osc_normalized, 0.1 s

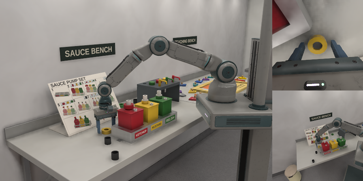R 688 83 19, 0 0 -100, 87 49 0, 72. Base. Camera 508 1374 564, 1 -97 -25, -100 -1 -1

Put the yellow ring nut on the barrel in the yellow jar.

[0.000, 0.000, 0.000, 0.000, 0.000, 0.000, 0.16, 0.000, 0.000, 0.000]
